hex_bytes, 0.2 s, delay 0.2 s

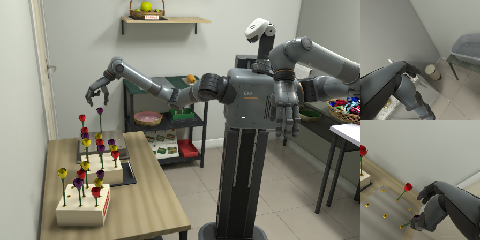R -395 585 1582, -1 100 -1, -96 -1 -27, 51, tips 17 13 124, 27 80 125, 6 80 124, -13 40 67. L 317 397 933, 0 100 0, 1 0 100, 96, tips 17 13 122, 29 -106 123, 6 -107 125, -18 -107 121. Base. Camera 828, 1 39 92, 100 -4 0

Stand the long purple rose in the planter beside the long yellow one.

7DD7FA810800800800787800800800800800800800800800800800800800800800800800800000800800800800800800800800800800800800800800800
